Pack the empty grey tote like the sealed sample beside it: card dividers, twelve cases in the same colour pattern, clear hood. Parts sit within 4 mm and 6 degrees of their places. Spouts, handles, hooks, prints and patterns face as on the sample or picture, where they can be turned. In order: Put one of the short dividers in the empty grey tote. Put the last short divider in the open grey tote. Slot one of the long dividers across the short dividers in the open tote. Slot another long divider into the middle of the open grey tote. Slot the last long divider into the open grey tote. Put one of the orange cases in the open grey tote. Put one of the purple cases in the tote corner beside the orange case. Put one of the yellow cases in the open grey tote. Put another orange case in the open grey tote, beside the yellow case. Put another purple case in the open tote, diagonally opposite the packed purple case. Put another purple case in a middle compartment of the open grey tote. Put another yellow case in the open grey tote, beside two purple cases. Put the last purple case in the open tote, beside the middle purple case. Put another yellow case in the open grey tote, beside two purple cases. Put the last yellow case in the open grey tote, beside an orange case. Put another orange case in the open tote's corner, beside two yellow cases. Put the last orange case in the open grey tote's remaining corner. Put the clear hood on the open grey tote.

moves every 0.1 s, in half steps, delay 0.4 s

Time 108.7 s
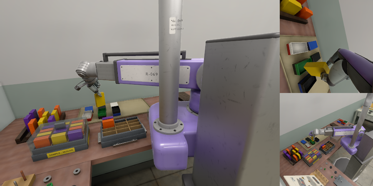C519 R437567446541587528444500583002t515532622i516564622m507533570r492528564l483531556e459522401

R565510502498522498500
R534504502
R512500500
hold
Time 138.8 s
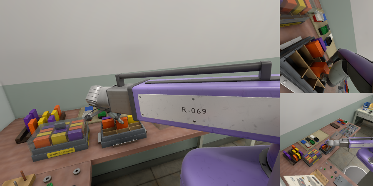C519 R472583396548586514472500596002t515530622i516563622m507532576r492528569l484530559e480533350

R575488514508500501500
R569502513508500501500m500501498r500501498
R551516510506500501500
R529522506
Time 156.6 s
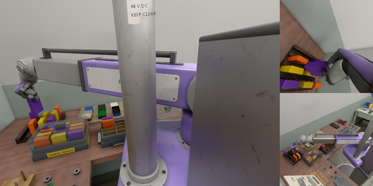C519 R361557410505587550401499510000t515535622i515568623m507532570r492528565l483531557e411513375

R586492475500544498500
R586494473500544498500
R586494473500544498500
R588494476500544498500
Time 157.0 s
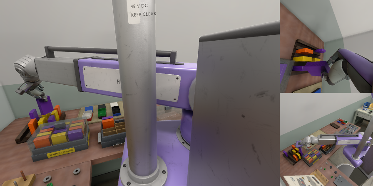C519 R378556405518587546408499538000t515535622i515568623m507532570r492528565l483531557e420512366

R588494476498544498500
R592496476498546498500
R594500475498546498500
R594506475500544498500
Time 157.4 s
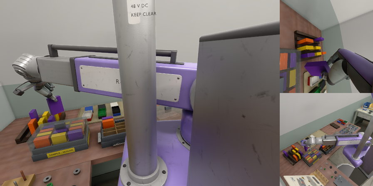C519 R397554399532587538424499565000t515535622i515568623m507532570r492528565l483531557e427511358

R597512473500544498500
R599520474500542498500
R594524475498540498500
R584524477498532498500
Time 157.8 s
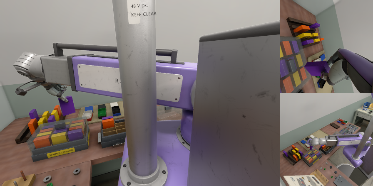C519 R412554395540587528443499582000t515535622i515568623m507532570r492528565l483531557e435511352

R562518483498524498500
R534510490
hold
hold
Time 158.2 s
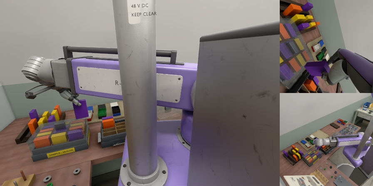C519 R431559389547587516468499595000t515535622i515568623m507532570r492528565l483531557e444515349

hold
R502500500
B501494500
B502482500
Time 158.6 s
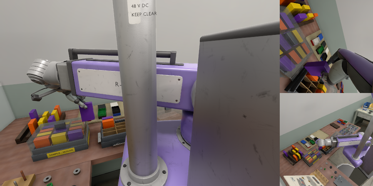C519 R434559389548587515471500596000t515535622i515568623m507532570r492528565l483531557e446516349

B503467500
B504455500
B505446500
B506440500
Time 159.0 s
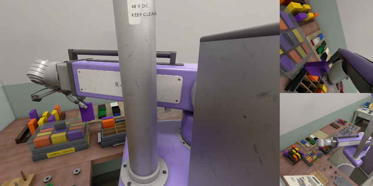C519 R436560389548586514471500596000t515535622i515568623m507532570r492528565l483531557e449516349

B506436500
B506437501
B506440501
B505448500
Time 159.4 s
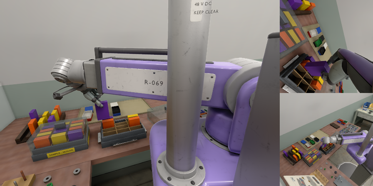C519 R458560391548586514471500596000t515535622i515568623m507532570r492528565l483531557e470516351

B504459500
B502471500
B501485500
hold
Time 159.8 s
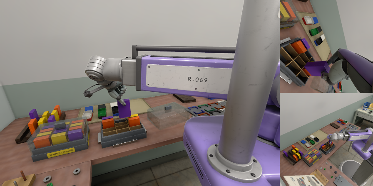C519 R483560393548587514471500596000t515535622i515568623m507532570r492528565l483531557e494516353

hold
hold
hold
R508512491507500503500
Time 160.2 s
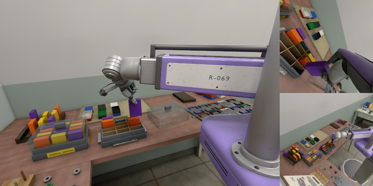C519 R491560394548587514471500596000t515535622i515568623m507532570r492528565l483531557e502516354

R509528483515502507500
R507548483517502507500
R506556491513502507500
R503554496507500503500
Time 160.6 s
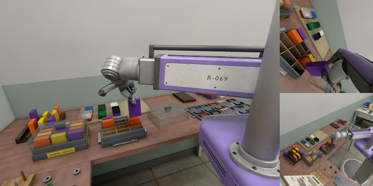C519 R490560393548587515471499596000t515535622i515568623m507532570r492528565l483531557e502517353

R502544498
R502524500
hold
hold
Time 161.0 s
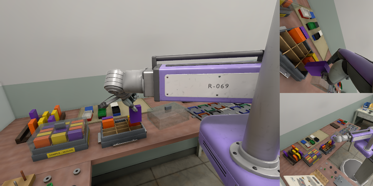C519 R491570391545586523472489595000t515535622i515568623m507532570r492528565l483531557e505527348

hold
R502506498502500500500
R500516498506500499500
R500522498
R500524498
